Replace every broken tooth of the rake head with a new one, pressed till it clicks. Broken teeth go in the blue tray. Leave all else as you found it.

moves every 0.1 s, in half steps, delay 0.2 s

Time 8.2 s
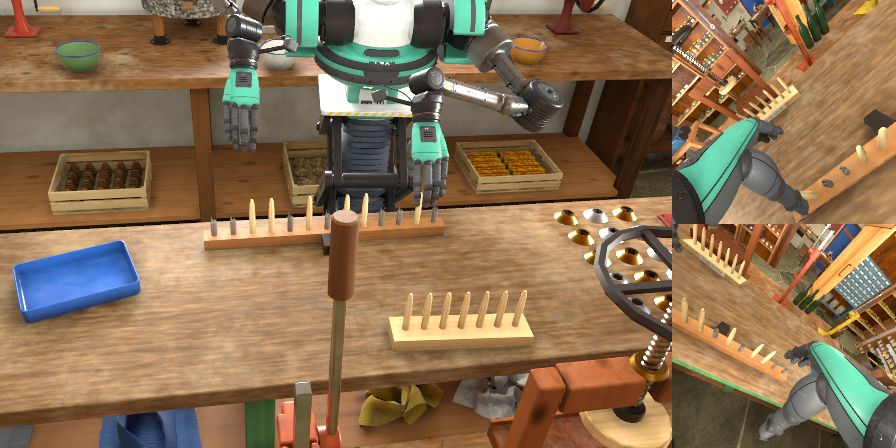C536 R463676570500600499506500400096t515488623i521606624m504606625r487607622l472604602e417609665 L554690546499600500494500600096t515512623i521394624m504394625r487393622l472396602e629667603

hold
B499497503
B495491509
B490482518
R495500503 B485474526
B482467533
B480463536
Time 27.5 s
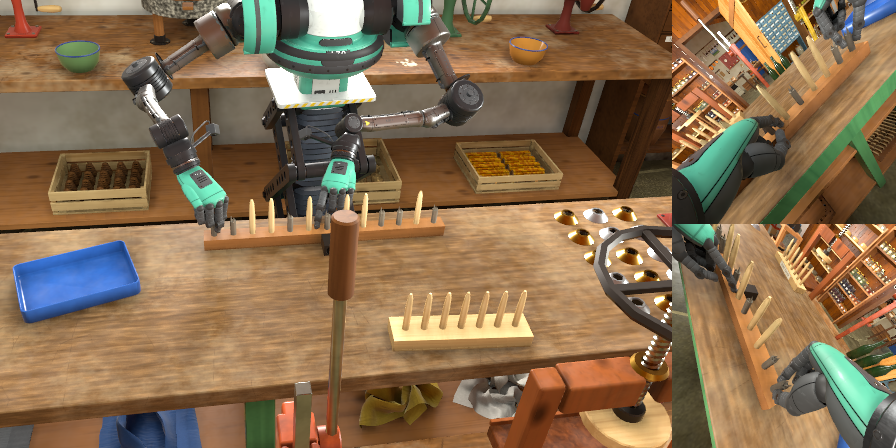C536 R446715536500600500576500435002t515533624i516556626m506544574r490540565l478539559e394675626 L508725563494597476515525596000t532422594i530385619m505460564r490462559l478463555e591684637

Rm500500497r500500497 Li497538507
Rm500500497r500500497l501501498
Rm500500497r500500497l500500498
hold
Rm500500497r500501497l500500498
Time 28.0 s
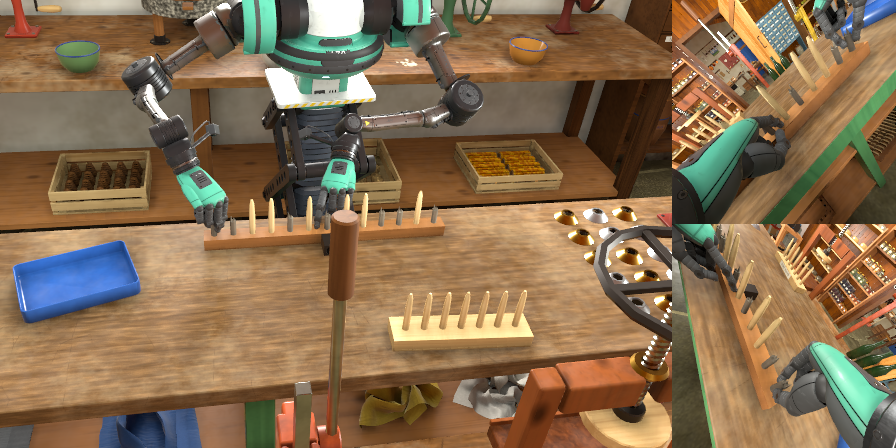C536 R446716536500600500576500435001t515534624i517556626m506544568r490540560l479540555e394675626 L508725563494597475515525596000t532422594i529385619m505460564r490462559l478463555e591684637

hold
Rm500500497l500501498
R501502496
Rm500501498r499501499l500501499
hold
hold
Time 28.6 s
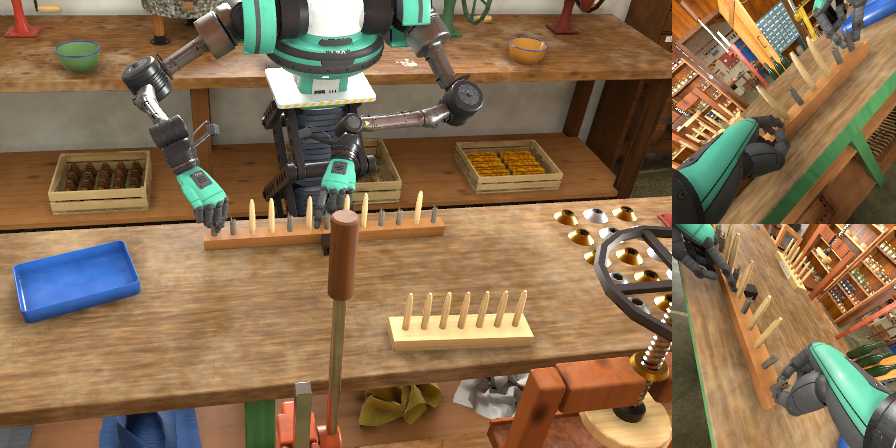C536 R446716536500600500576500435001t516533624i517556626m506544564r490541557l479540552e394675626 L508725563494597475515525596000t532422594i529385619m505460564r490462559l478463555e591684637

Rt502522492i503478490r500501500l500501500
R500500498t503528488i504472486 Li497537507
R500496498t504529487i505472485r500501500
R502492498i505471485
R501490496t504528488r500501499
R501486496
R499482496
R499482496 Li498537507
R500484498
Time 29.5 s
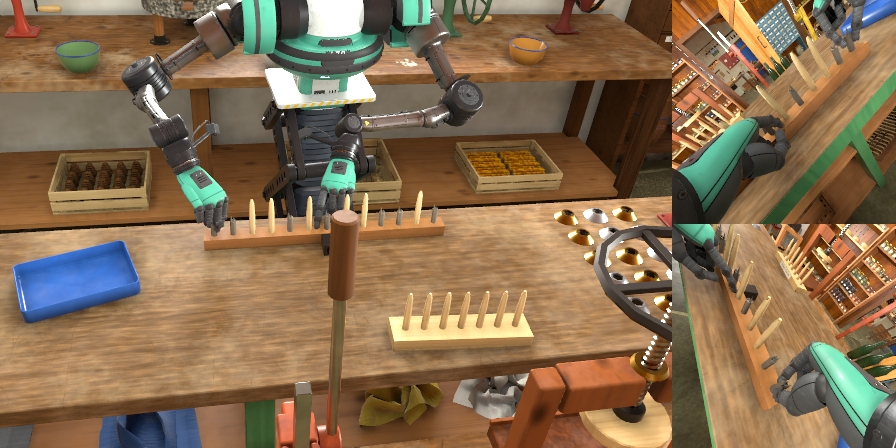C536 R446715536500600500576500435001t515534624i516555625m506545563r490543556l478542551e394675626 L508725563494597475515525596000t532422594i529385619m505460564r490462559l478463555e591684637

hold
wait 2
Rt505535483i507467481
Rt505536482i507466480
R502490498t506537481i508464479
R502488498
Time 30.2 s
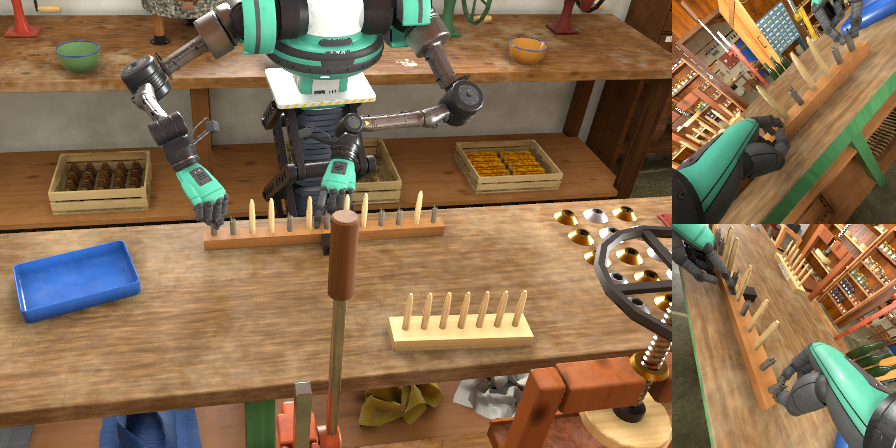C536 R446714536500600500576500435001t515534624i516555625m506545563r490543556l478542551e393674626 L508725563494597475515525596000t532422594i529385619m505460564r490462559l478463555e591684637

R500488498l500500499
Li497536507
hold
hold
hold
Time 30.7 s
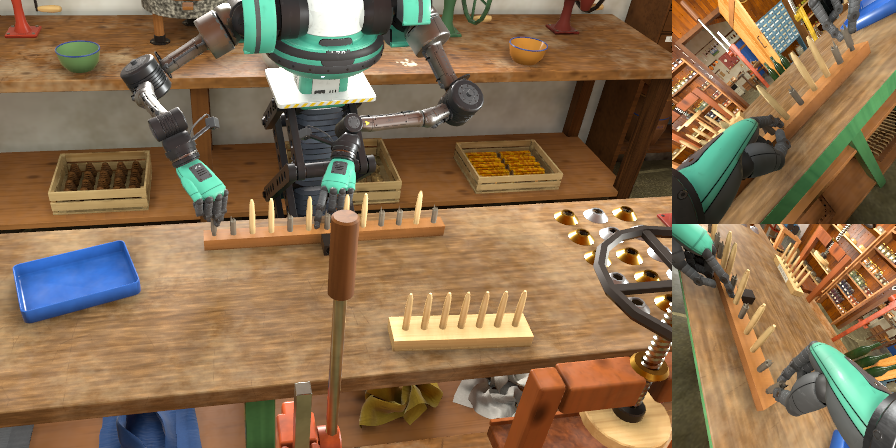C536 R446711536500600500576499435000t516535624i516555626m506545563r490543556l478542551e393673626 L508725563494597476515525596000t532422594i530385619m505460564r490462559l478463555e591684637

hold
R500506498
hold
hold
R500504498
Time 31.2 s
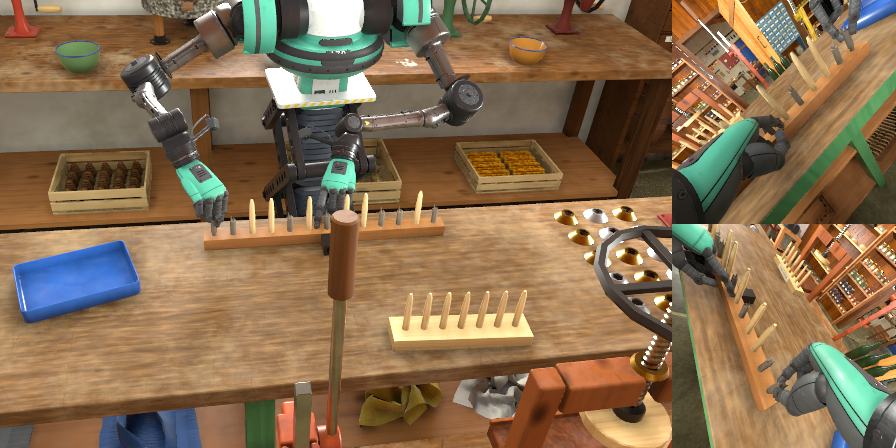C536 R446712536500600500576500435000t516535624i516555626m506545563r490543556l478542550e393674626 L508725563494597475515525596000t532422594i529385619m505460564r490462559l478463555e591684637

hold
hold
R500480498t504529487i507469484
R499454496t503523492i505475489
R499424496t502519494i504479492 Li498536508
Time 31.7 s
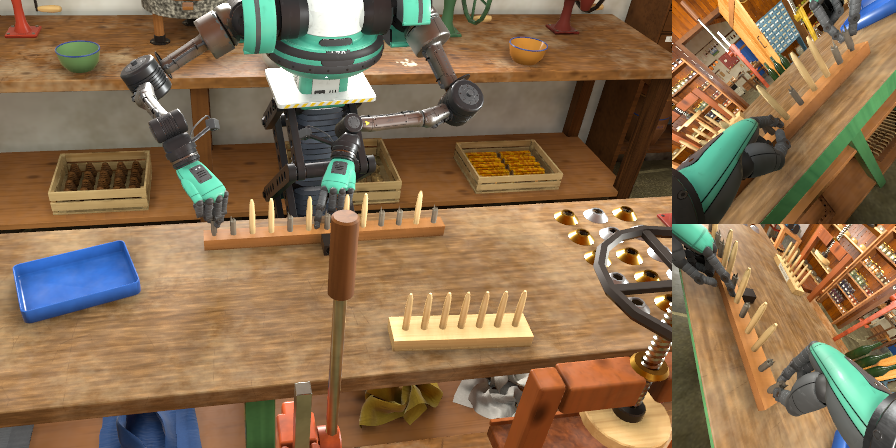C536 R446712536500600500576500435000t516535624i516555626m506545563r490543556l478542550e393674626 L508725563494597476515525596000t532422594i529385619m505460564r490462559l478463555e591684637

R497406495t502516495i503482493
R486406480500502500500t502514495i503485494
R470422463496508501500t502513496i502487495 Li498534508
R451454443492520500500t502512497i502488496 Li497535508
R438482429487528499500t502511497i502489496
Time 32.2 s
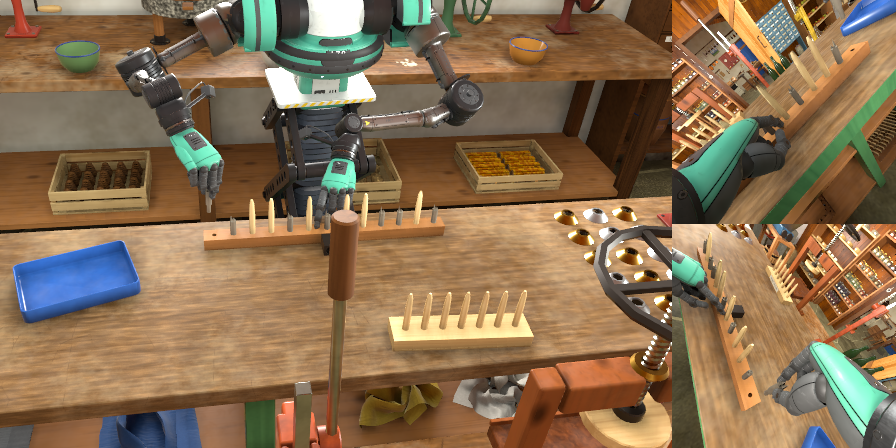C536 R444690534500600499575499434002t515533624i516555626m506545563r490543556l478542550e392667622 L508725563494597476515525596000t532422594i530384619m505460564r490462559l478463555e591684637

R431496420485532499500t501510497i502490496
R428502417484534499500 Li498536507
R428504419484534499500i501490497
R430506427484534499500i501491497l501500501 Li498536507
R432504436482534500500t501509497r500500501
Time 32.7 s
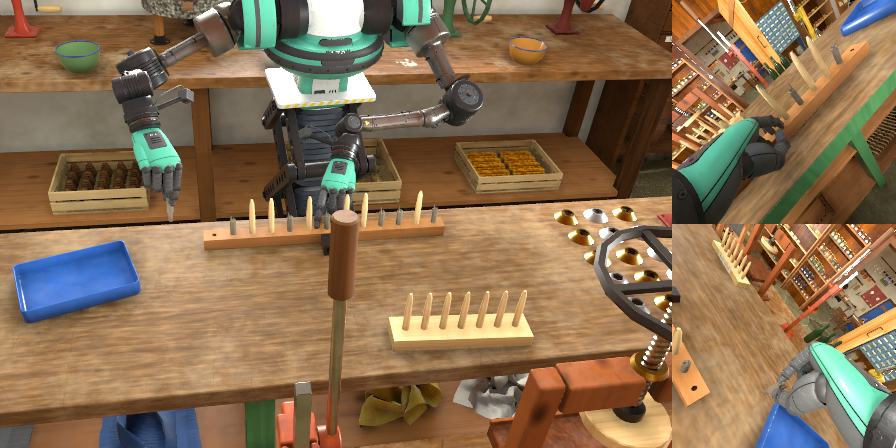C536 R426685515499599487555490417002t516533625i516555626m506545563r490543556l478542550e394665618 L508725563494597476515525596000t532422594i529385619m505460564r490462559l478463555e591684637

R436506446482534500500t501509498m500500501
R439504453482534500500
R443504463484536501500
R448506474484536501500
R454510483482534500500
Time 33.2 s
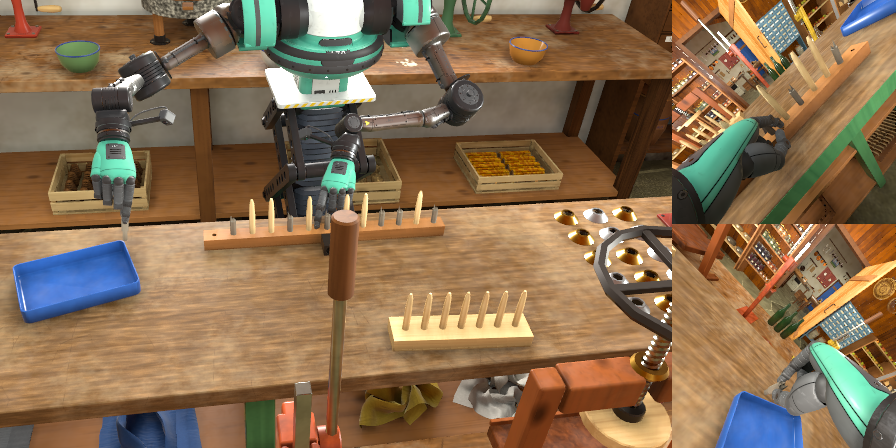C536 R409686501494596473527476407002t516533625i516556626m506545564r490543557l478542551e396667616 L508725563494597476515525596000t532422594i530385619m505460564r490462559l478463555e591684637

R463520487482534500500 Li497535507
R470534492484532499500
R474562493490522500500e503528516
R478588492496512501500e509530513
R484602493
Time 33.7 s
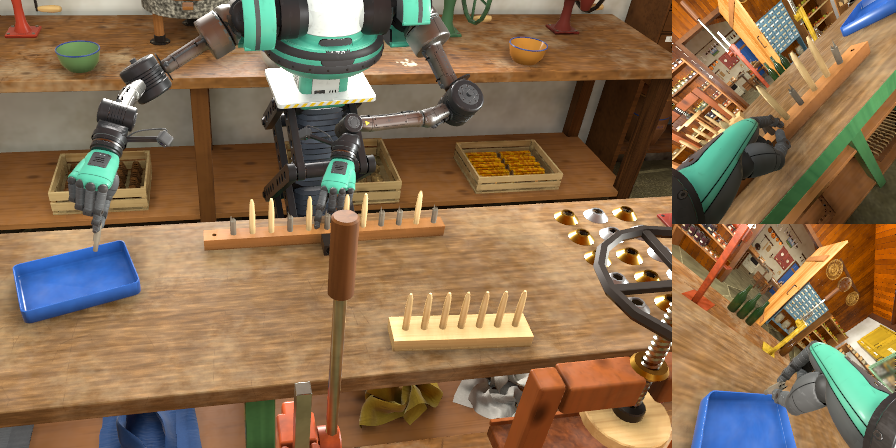C536 R398690498485591462499462408002t516533625i516556626m506545564r490543557l478542551e395671620 L508725563494597476515525596000t532422594i529385619m505460564r490462559l478463555e591684637

R493602495 Li498535507
R498582498
R500556498
R500530498
hold
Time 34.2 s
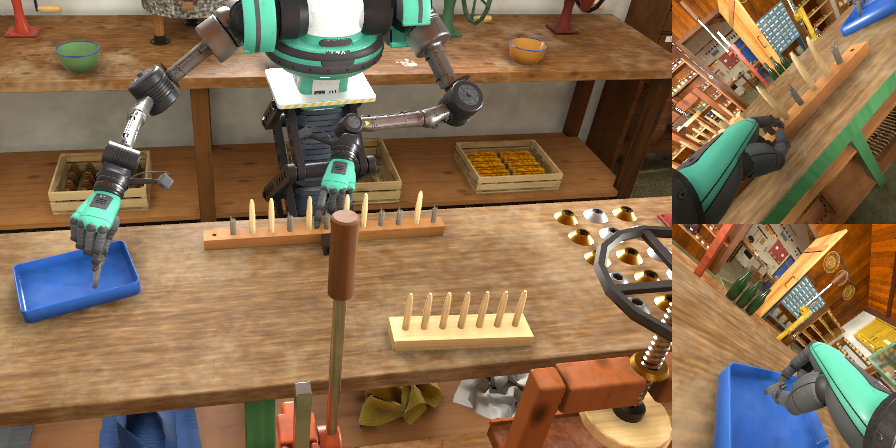C536 R395713497483591462496461408002t516533625i516556626m506545564r490543557l478542551e399679622 L508725563494597476515525596000t532422594i529385619m505460564r490462559l478463555e591684637

hold
hold
Li498534507
hold
hold
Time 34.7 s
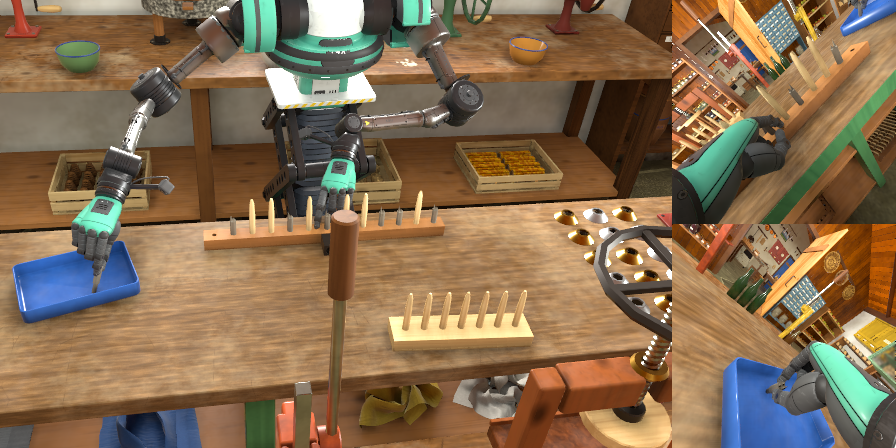C536 R395715497483591462496461408003t515533625i516555626m506545564r490543557l478542551e399680622 L508725563494597476515525596000t532422594i530385619m505460564r490462559l478463555e591684637

Rt500505499i500496499
Rt500501500i500499500
Rt500499500i500501500
Rt500498500i500501500
Rt500498500i500502500
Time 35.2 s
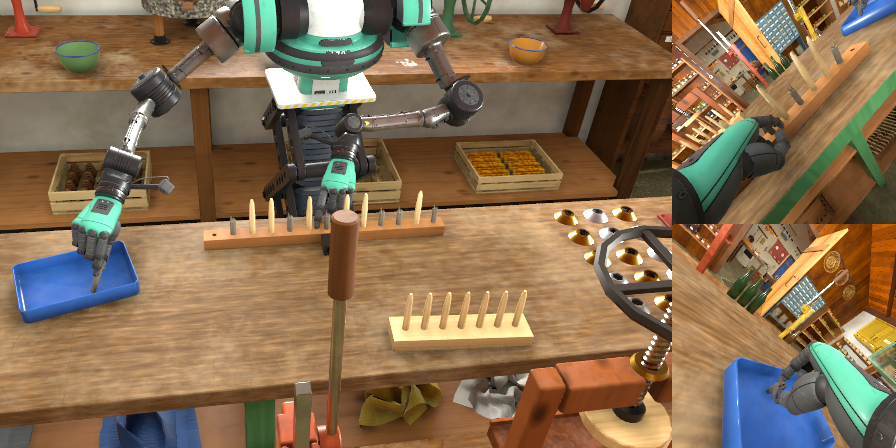C536 R395715497483591462496461408004t515532625i516557626m506545564r490543557l478542551e399680622 L508725563494597476515525596000t532422594i530385619m505460564r490462559l478463555e591684637

Rt500497500i499503500
Rt500493499i499510499m500500502r500499502l500499501
Rt500493499i499511499m500499506r500498506l501497503
Rt500496499m500500505r500499504l500498505
Rt500499500r500497504l500499503
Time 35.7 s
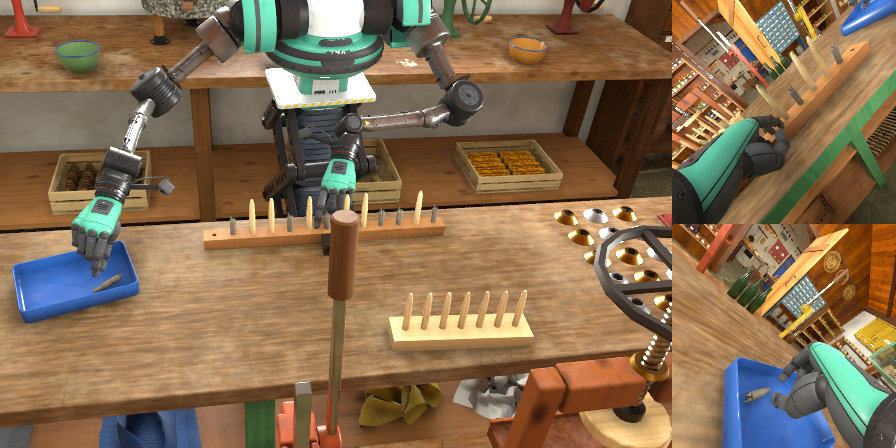C536 R395716497483591462496461408013t515526625i515563626m507545565r490542558l478541552e399680622 L508725563494597476515525596000t532422594i530385619m505460564r490462559l478463555e591684637

Rm500500502r500498503l500500502 Li497533508
Rm500500502r500499503l501500502
Rm500500502r500500502
Rm500500502r500500502l500500502 Li498534508
R501492496502498500500m500500502r500501502l500500502
R501472496504492499500
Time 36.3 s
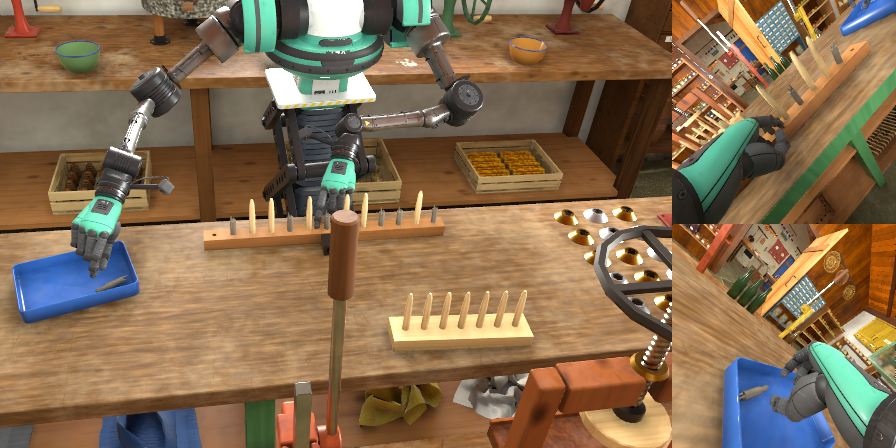C536 R395715497483591462496461408018t515524624i515570625m507544571r490540564l479539557e399680622 L508725563494597476515525596000t532422594i529384618m505460564r490462559l478463555e591684637

R499446496506484501500m499500502 Li498535508
R502422500511478502500
R513414505513474501500
R532422518515472501500m500500501
R547444529516470501500
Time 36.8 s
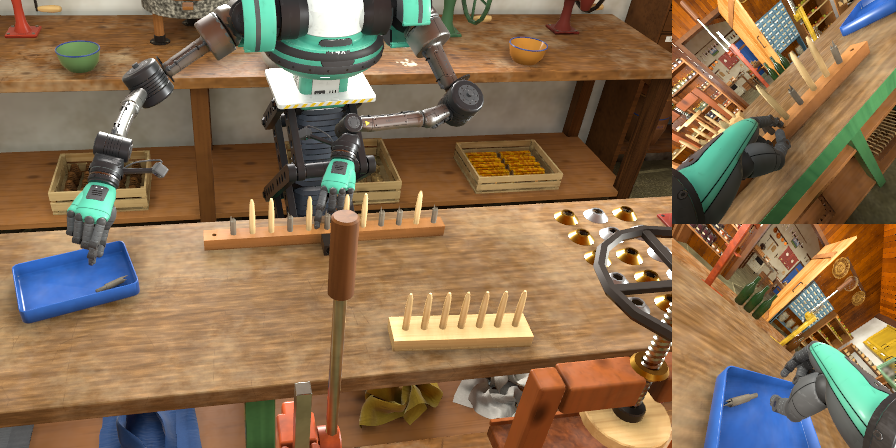C536 R395705497486592464506465407018t515524624i515570625m506544573r490540566l479539559e395672621 L508725563494597476515525596000t532422594i529384618m505460564r490462559l478463555e591684637

R556466535516468501500
R566486542516468499500
R578498549516470499500
R585504554516470499500 Li498536507
R587504556515470501500
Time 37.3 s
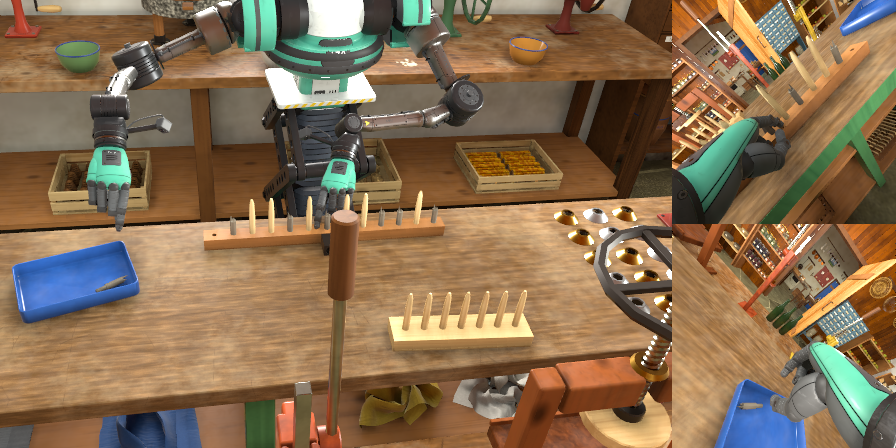C536 R408691506494596474532477408018t515524624i515570625m506544574r490541566l479539559e390663622 L508725563494597476515525596000t532422594i529384618m505460564r490462559l478463555e591684637

R587504556515472501500
R587504556516472501500 Li498534507
R587502556516472499500
R587502556516470499500
R584504552516470499500
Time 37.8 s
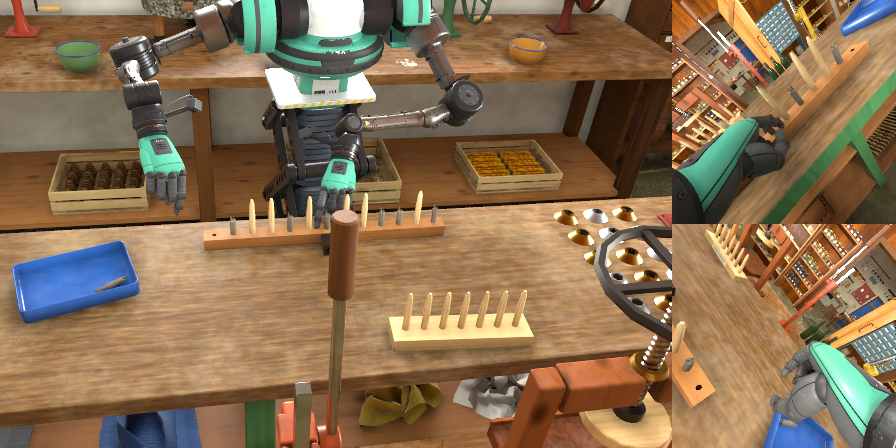C536 R431691521498599486555489417018t515524624i515570625m506544574r490541566l479539559e389660624 L508725563494597476515525596000t532422594i530385619m505460564r490462559l478463555e591684637

R577506547516470501500
R563522538512476500500 Li498534508
R546548527508486498500
R528562517504496499500 Li498533508
R511556504
